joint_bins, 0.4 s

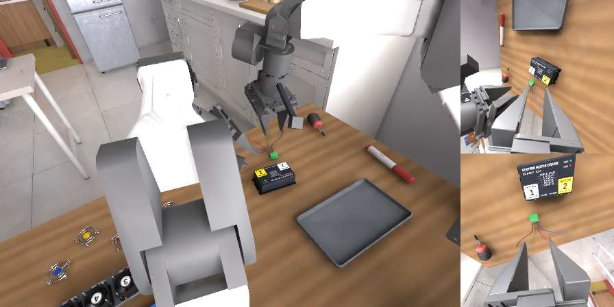R joints 22 41 55 74 96 40, 477 -124 94, 21 -3 -98, 31 95 3, 42. L joints 24 48 47 76 49 12, 426 4 117, -16 -65 -74, 20 71 -67, 30. Camera 151 237 470, 60 -41 -68, -62 -78 -8

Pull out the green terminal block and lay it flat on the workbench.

done
